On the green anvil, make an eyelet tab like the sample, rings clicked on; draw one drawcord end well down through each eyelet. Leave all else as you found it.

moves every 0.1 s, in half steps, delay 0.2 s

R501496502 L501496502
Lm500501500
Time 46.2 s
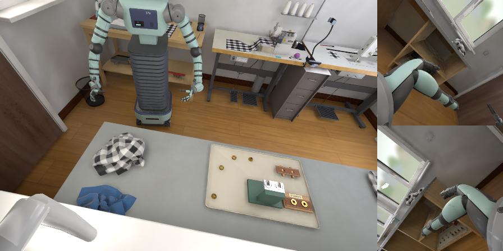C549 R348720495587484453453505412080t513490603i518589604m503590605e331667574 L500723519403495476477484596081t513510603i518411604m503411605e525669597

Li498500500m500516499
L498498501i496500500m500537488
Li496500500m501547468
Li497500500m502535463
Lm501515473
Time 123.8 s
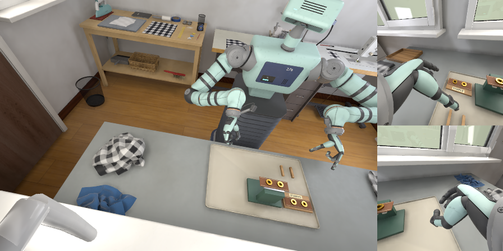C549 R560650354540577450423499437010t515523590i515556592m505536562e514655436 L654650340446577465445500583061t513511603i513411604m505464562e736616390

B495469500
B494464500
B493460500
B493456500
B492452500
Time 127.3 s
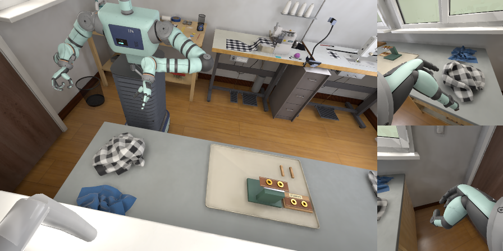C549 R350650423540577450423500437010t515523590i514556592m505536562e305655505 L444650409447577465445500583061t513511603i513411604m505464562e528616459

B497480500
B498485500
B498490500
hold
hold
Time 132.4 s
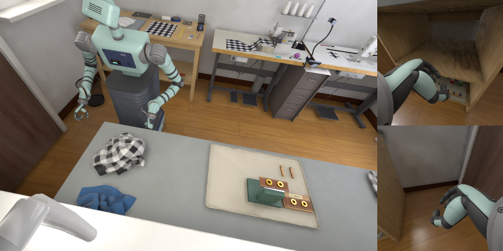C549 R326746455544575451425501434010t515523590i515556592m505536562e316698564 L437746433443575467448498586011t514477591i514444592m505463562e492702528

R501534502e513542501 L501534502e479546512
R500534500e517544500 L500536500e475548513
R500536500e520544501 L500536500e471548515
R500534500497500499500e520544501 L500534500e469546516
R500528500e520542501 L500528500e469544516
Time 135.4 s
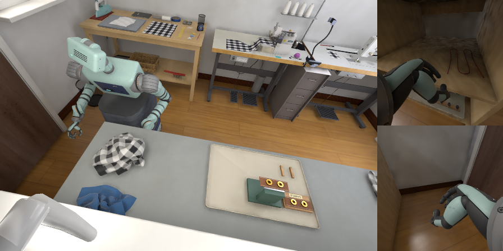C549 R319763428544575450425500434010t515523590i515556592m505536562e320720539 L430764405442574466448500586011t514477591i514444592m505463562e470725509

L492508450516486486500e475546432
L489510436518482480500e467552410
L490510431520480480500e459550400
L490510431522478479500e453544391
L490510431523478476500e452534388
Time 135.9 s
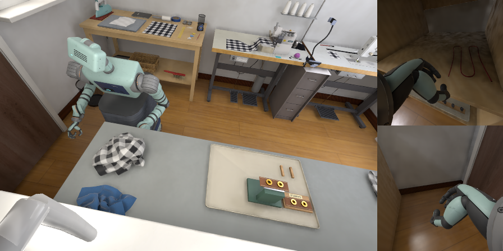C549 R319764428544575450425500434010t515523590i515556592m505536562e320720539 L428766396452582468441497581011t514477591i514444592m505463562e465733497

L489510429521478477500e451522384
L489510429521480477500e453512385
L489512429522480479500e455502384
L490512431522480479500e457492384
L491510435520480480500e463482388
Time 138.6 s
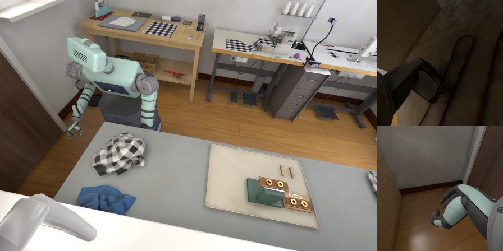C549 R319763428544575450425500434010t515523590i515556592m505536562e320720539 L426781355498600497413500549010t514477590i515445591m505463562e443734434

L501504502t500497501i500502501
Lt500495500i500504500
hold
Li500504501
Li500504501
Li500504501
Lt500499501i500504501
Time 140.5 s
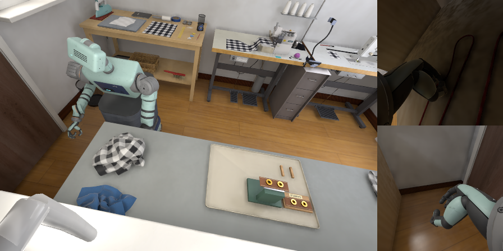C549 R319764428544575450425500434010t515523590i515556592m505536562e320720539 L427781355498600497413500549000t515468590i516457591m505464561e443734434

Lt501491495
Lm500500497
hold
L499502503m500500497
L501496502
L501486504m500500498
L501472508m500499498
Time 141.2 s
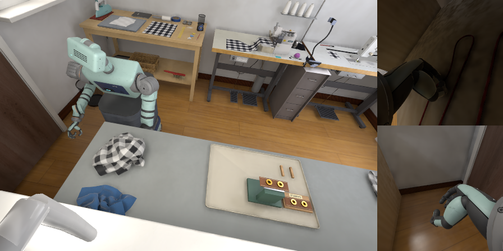C549 R319764428544575450425500434010t515523590i515556592m505536562e320720539 L426781355498600497413500549000t515468590i516457591m505463555e443734434

L500464513498500501500t501490495e503502509
L505466524494506507500e527510522
L507472536488514513500e546518545
L508478550483518517500i502509494e558520564
L510480562481518518500e568516575
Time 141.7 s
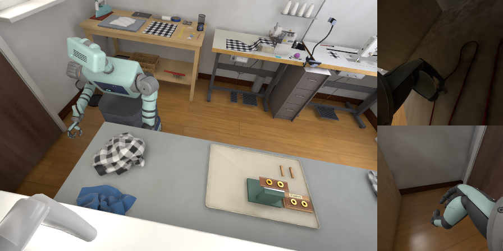C549 R319764428544575450425500434010t515523590i515556592m505536562e320719539 L427774359495600493415499552000t514468591i516457592m505462553e445736438

L507480570480520520500e574508579
L500480575480520520500e577500580
L489476581480520520500e570494581
L479472587482520520500e563488579
L469468588482520520500e557480573
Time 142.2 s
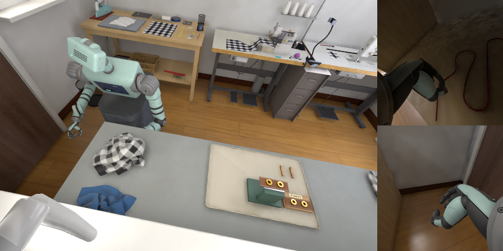C549 R319763428544575450425500434010t515523590i515556592m505536562e320719539 L427768376474594478426496568000t514468591i516457592m505462553e464739459

L464468586482520520500e552476566
L459468585482518520500e546474560
L456468582482518520500e538476552
L455468574485516516500e527478545
L460472564488514513500e517482534
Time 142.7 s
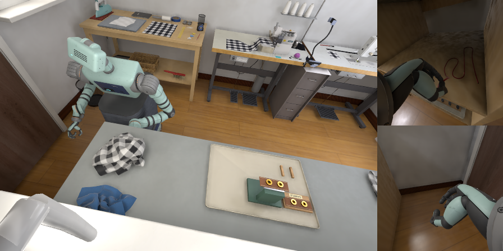C549 R319763428544575450425500434010t515523590i515556592m505536562e320720539 L417759400454583468440497580000t515468591i516457592m505462553e479734479

L471480547491510510500e513488523
L481488530494506507500
L489492517497504503500
L495494508
L498496505499502503500
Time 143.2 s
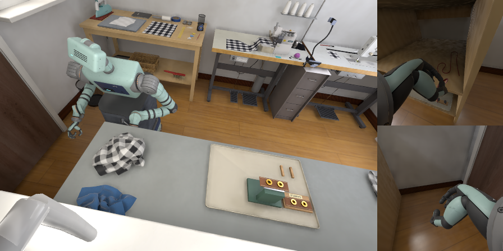C549 R319763428544575450425500434010t515523590i515556592m505536562e320720539 L409754413443575466448500586000t515468591i516457592m505462553e484730488

hold
hold
hold
hold
hold
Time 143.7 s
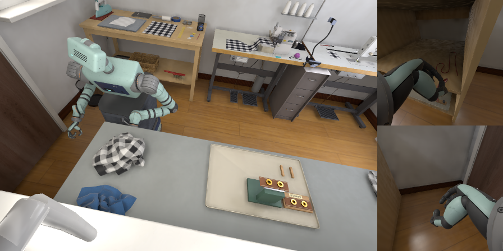C549 R319763428544575450425500434010t515523590i515556592m505536562e320720539 L408753414442574466449500586000t515468591i516457592m505462553e485730488

hold
L500498500
hold
hold
hold
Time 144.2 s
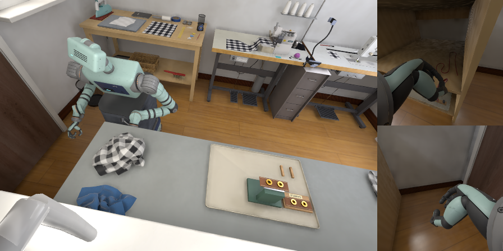C549 R319763428544575450425500434010t515523590i515556592m505536562e320720539 L408753413442574466449500586000t515468591i516457592m505462553e484730488

hold
hold
hold
B500502499
B500508498
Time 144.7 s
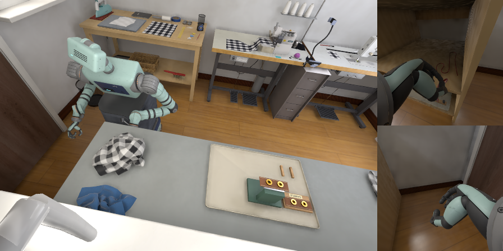C549 R319763428544575450425500434010t515523590i515556592m505536562e320720539 L408753413442574466449500586000t515468591i516457592m505462553e484730488

B500516496
B499524493
B499532491
B500539489
B500546487
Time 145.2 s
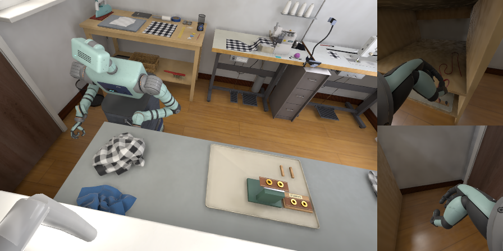C549 R325764428543575449423500436010t515523590i515556592m505536562e326720539 L414753412442574467451500587000t515468591i516457592m505462553e491730486

B499552485
B499558483
B500562482
B500565481
B499568481
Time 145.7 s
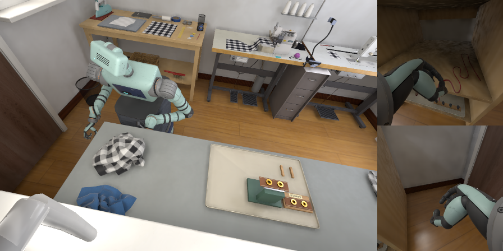C549 R348763428540575447420500440010t515523590i515556592m505536562e354720538 L436753407440574471456500590000t515468591i516457592m505462553e515730477

B499570480
B500570480
B500569480
B499567481
B499565482
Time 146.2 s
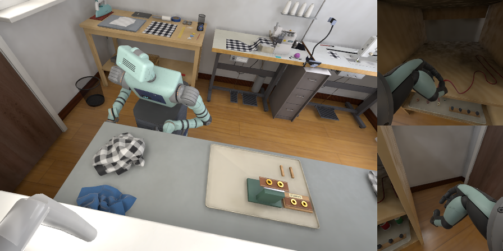C549 R379763425536575444416500446010t515523590i515556592m505536562e392720535 L466753397438574475463500593000t515468591i516457592m505462553e549730461

B500561482
B500557483
B499551485
B499545487
B500538489
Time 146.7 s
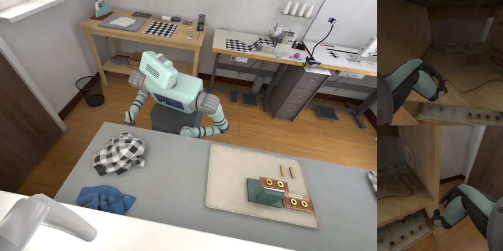C549 R407763420532575442412500452010t515523590i515556592m505536562e428720529 L491753387436574480469499595000t515468591i516457592m505462553e579730445

B500531491
B499523494
B499515496
B500507498
hold
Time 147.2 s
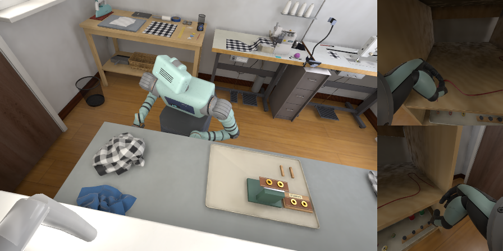C549 R421763417530575441411500455010t515523590i515556592m505536562e448720525 L504753381435574482472499596000t515468591i516457592m505462553e595730435

hold
hold
hold
hold
hold
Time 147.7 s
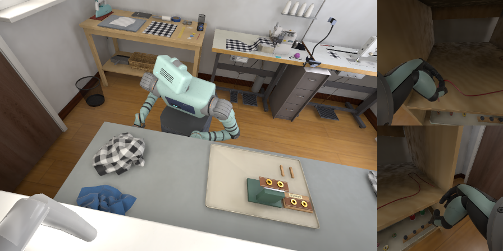C549 R421763417530575440410500455010t515523590i515556592m505536562e450720524 L504753381435574482473500596000t515468591i516457592m505462553e597730434

hold
hold
hold
hold
hold
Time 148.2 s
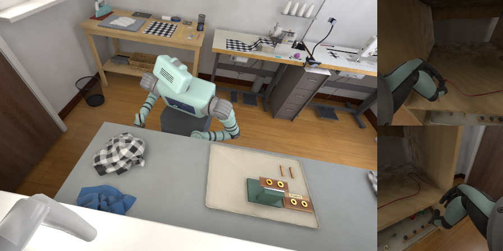C549 R421763417530575440410500455010t515523590i515556592m505536562e450720524 L504753381435574482473500596000t515468591i516457592m505462553e597730434

hold
hold
R499498496
R494500477508500504500
R486502452516500509500
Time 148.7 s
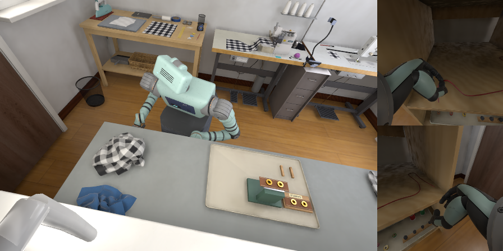C549 R421764417530575440410500455010t515523590i515556592m505536562e450720524 L504753381435574482473500596000t515468591i516457592m505462553e597730434

R478506429524500513500
R473508414529500515500
R472510408532498516500e457560373
R472510408532498518500e446544371
R470508409532500518500e459532366
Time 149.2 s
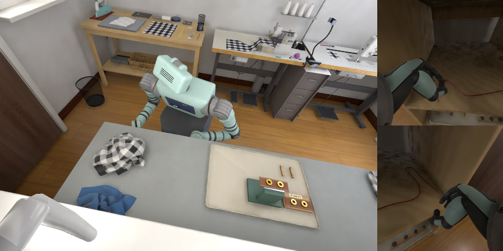C549 R416766400522587456411500455010t515523590i515556592m505536562e447733506 L504753380435574482473500596000t515468591i516457592m505462553e597730434

R472508406532500516500e460518363
R474508405532500516500e456504365
R472508408530500519500e466492368
R474508412528498517500
R477506421526498514500
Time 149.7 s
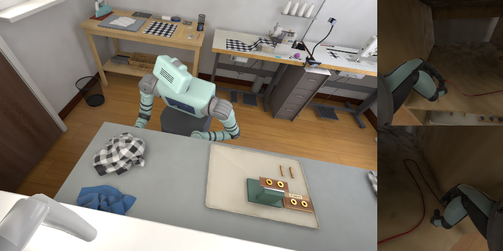C549 R407771375508599485411500454010t515523590i515556592m505536562e434740469 L504753380435574482473500596000t515468591i516457592m505462553e597730434

R483504442519500510500
R488502462511500507500
R493500481506500504500
R497498492
R500496496501500502500
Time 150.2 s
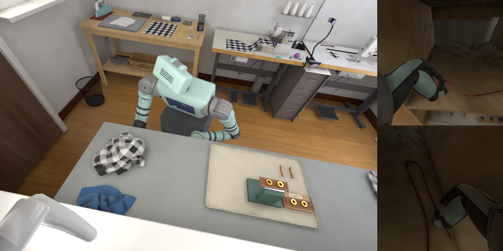C549 R401773359498600505411500454010t515523590i515556592m505536562e430735443 L504753380435574482473500596000t515468591i516457592m505462553e597730434

R499498498
R499498498
hold
R500496500
hold
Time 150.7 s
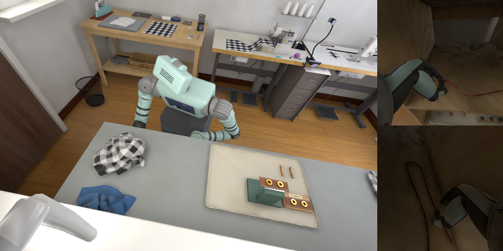C549 R401773358497600506411500454010t515523590i515556592m505536562e430734441 L504753380435574482473500596000t515468591i516457592m505462553e597730434

hold
hold
hold
hold
R490510495
R481522490
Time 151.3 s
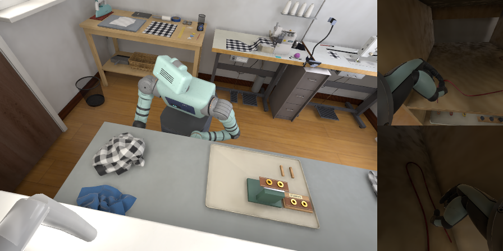C549 R401773357497600506411499454010t515523590i515556592m505536562e430734441 L504753380435574482473500596000t515468591i516457592m505462553e597730434

R483520489
R489516493
R495514498500500500500
R497512499
R498508501
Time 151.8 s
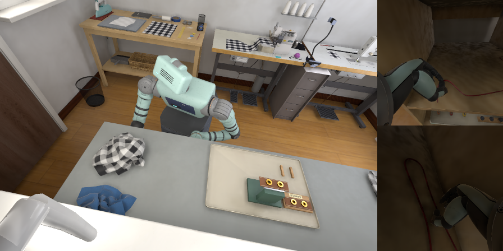C549 R397779355497600506411500454010t515523590i515556592m505536562e428732439 L504753380435574482473500596000t515468591i516457592m505462553e597730434

R501504502
R501502502
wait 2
R501502502
R501504502t500502500i500498501
Rt500505500i500496501
hold
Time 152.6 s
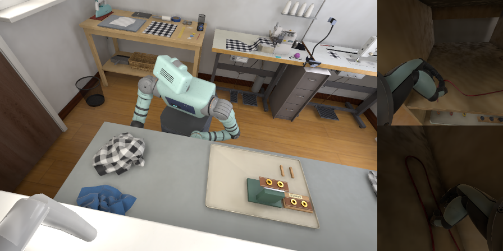C549 R397781355496600506411499454010t515523590i515555591m505536562e427732438 L504753381435574482473500596000t515468591i516457592m505462553e597729434

Ri500496501
Ri500496501
hold
Rt500501500i500496501
Rt500502500
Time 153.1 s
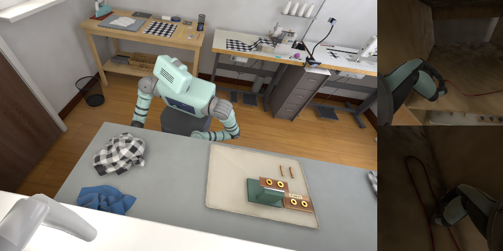C549 R397781355496600505411499454002t515528590i515549591m505536562e427732438 L504753381435574482473500596000t515468591i516457592m505462553e597730434

Rt500503500i500497501
Rt500503501i500497501
Rt500504501i500497501
Ri500497501
Rt500504500i500497500
Rt500504500i500496500
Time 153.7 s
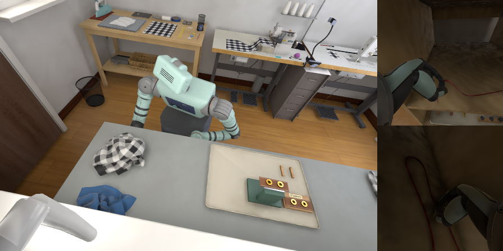C549 R397780355496600505411499454000t514533590i516544591m506536562e427732438 L504753381435574482473500596000t515468591i516457592m505462553e597730434

Rt501500500i500500501
Rt501503498i501497499m500500499
Rt501507496i501493496m500500497
Rt502510495i502491495
Rm500500497
Rm500500497
hold
Rm500500497
hold
Rm500500497
R501502504
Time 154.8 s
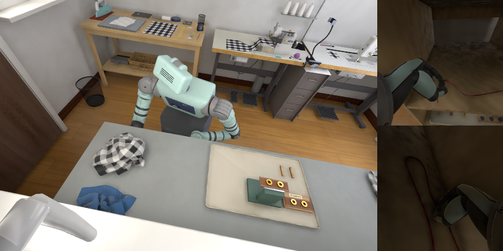C549 R397781355496600505411499454000t514533590i516544591m506536556e427732438 L504753381435574482473500596000t515468591i516457592m505462553e597730434

R501496504
R501486504m500501499
R504474505m500501499e494500502
R509464512e497502510
R515460529492500495500m500501499e508514533
R526462546481500490500e515524563
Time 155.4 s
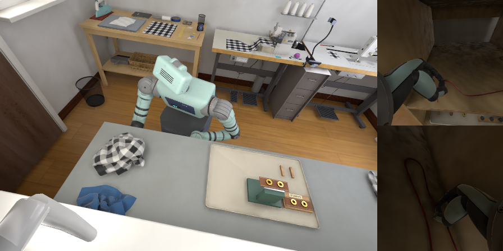C549 R397778355497600506411500454000t514533591i516544592m506537554e427732439 L504753380435574482473500596000t515468591i516457592m505462553e597730434

R537466565474500488500
R544466580471500485500
R549466586470502483500
R552468588468502484500e528512617
R552470588468502484500e522500624
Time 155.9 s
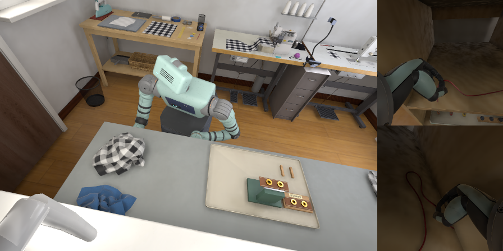C549 R406768369506599488411499454000t514533591i516544592m506538553e432739458 L504753381435574482473500596000t515468591i516457592m505462553e597729434

R552470588468500482500
R551468586468500482500
R551468586470502483500
R547472581471502485500e527454618
R541476570474500486500e520448606
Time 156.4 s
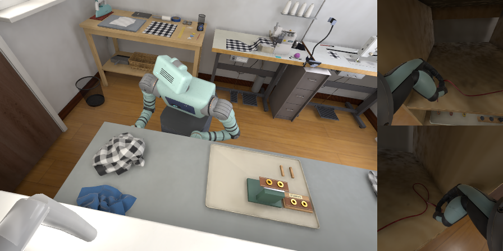C549 R420759391520589459411499455000t514533591i516544592m506538553e441737492 L504753381435574482473500596000t515468591i516457592m505462553e597730434

R532482552481498488500
R521488533486500492500
R513492519492500496500
R506496511497500497500
R502496506
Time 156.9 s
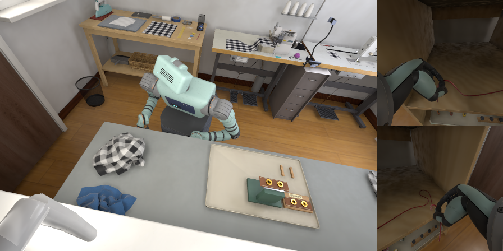C549 R430754406528576441410500456000t514533591i516544592m506538553e448726516 L504753381435574482473500596000t515468591i516457592m505462553e597730434

R501496504
R503498503498500501500
R503498503
hold
hold
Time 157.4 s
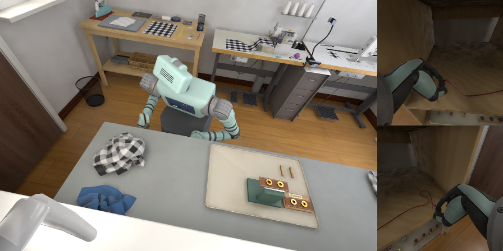C549 R431753408529575440410500456000t514533591i516544592m506538553e449724519 L504753380435574482473500596000t515468591i516457592m505462553e597730434

hold
hold
B496499500
B485496500
B471493500
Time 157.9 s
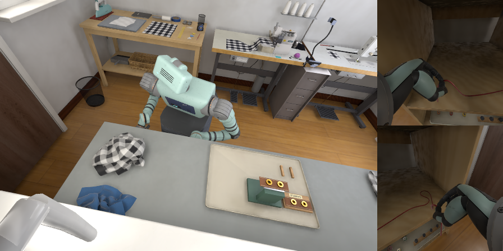C549 R431753408529574440410500456000t514533591i516544592m506538553e449724519 L504753380435574482473500596000t515468591i516457592m505462553e597730434

B463491500
B465491500
B476493500
R498502494 B489497503
B490499515
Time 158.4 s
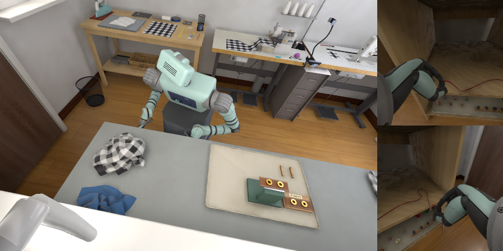C549 R434752424529574439410499456000t514533591i516544592m506538553e451724534 L507753396435574482473500596000t515468591i516457592m505462553e600729448

B481497532
B469495548
B463494557
B462493558
B467494552
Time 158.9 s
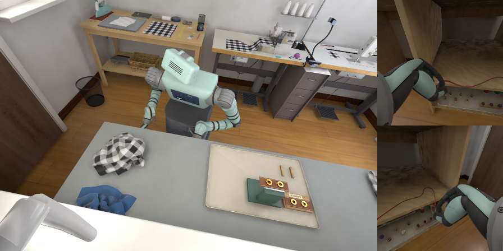C549 R443753425534575443414500448000t514533591i516544592m506538553e451724538 L518754404437574477464499593000t515468591i516457592m505462553e606730466

B475496539
B487498521
hold
hold
hold
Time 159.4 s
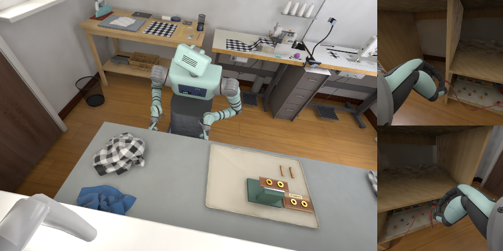C549 R459753429543574449424499435000t514533591i516544592m506538553e448724540 L537753421442574466449500586000t515468591i516457592m505462553e613730495

hold
hold
hold
hold
hold
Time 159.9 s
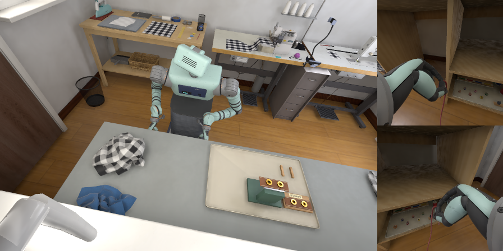C549 R459753429543574449424499435000t514533591i516544592m506538553e448724540 L537753421442574466449500586000t515468591i516457592m505462553e613730495

R501488502e515498499 L501488502e499494498
R500476500498500501500e530488502 L500476500498500501500e499482498
R500464500e535476502 L500464500e500468500
R501456502e534468500 L501456502e500456500
R501448502e533464498 L501448502e498452501
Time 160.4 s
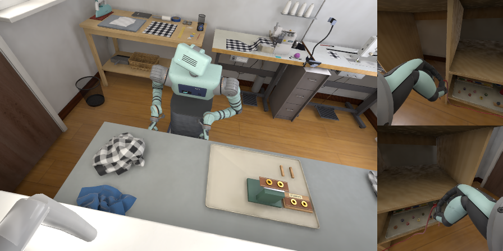C549 R459751429543574449424499435000t514533591i516544592m506538553e451723541 L537751420442574466449500586000t515468591i516457592m505462553e613728495

R500444500500500500500e529462498 L500444500500500500500e496452501
R500448500e523462498 L500448500e496452501
R500454500e518460498 L501456502e500452500
R501458502e516460498 L501458502e500452500
R499458503e515460499 L501458502e500452500
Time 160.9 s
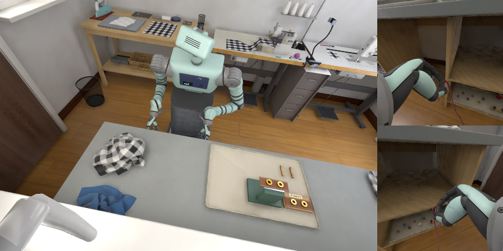C549 R459737428543574448424498435000t514533591i516544592m506538553e460713541 L537737420442573465449500586000t515468591i516457592m505462553e612715496

R499456503e515460499 L501456502e500454500
R501456502e514460497 L501456502e500454500
R500460500e512460498 L501460502e500454500
R500462500e512460498 L501462502e500454500
R501460502e515460499 L499460503e498454501
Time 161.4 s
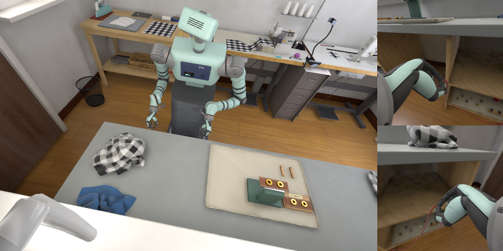C549 R459725429543574448424499435000t514533591i516544592m506538553e464702540 L537725420442573465449500586000t515468591i516457592m505462553e612702496

R501458502e515460499 L499458503e498454501
R499458503e514460497 L501458502e498454501
R499460503e514460497 L501460502e500456500
R501462502e514460497 L501462502e500456500
R501462502e514460497 L501462502e498456501
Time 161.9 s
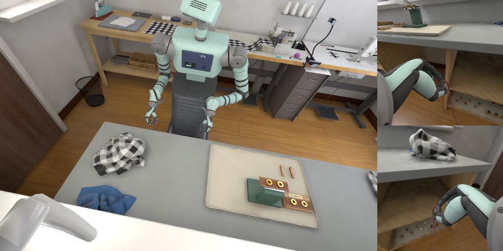C549 R459714428543574448424498435000t514533591i516544592m506538553e467690540 L537715420442573465449500586000t515468591i516457592m505462553e612689497

R501468502502500499500e516460496 L501466502502500499500e500456500
R501476502e514464497 L501476502e499460498
Re514478497 L501488502e499476498
R499496503
hold
